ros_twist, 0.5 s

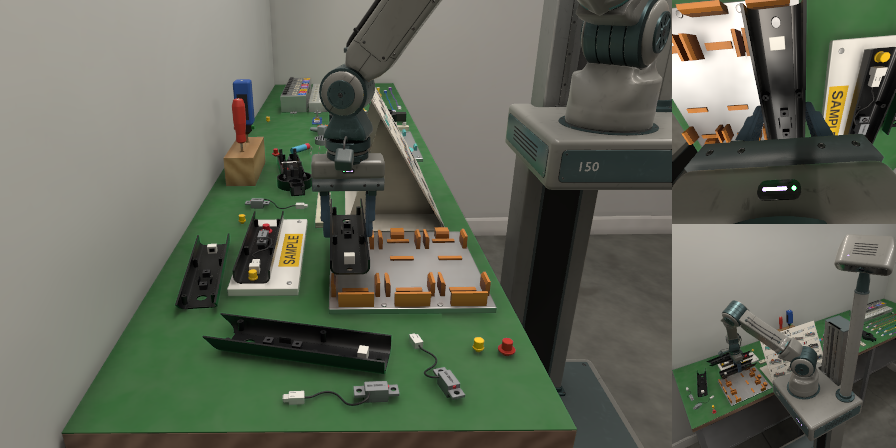R 247 -468 77, -1 0 -100, 5 -100 0, 57. Base. Camera 1066 -452 446, -91 -4 -40, -4 100 -1

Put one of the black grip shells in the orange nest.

twist: {linear: {x: 0.018, y: 0.007, z: -0.017}, angular: {x: 0.00, y: 0.00, z: -0.01}}
gripper: {position: 0.047}
cmd_vel: {linear: {x: 0.000, y: 0.000}, angular: {z: 0.000}}
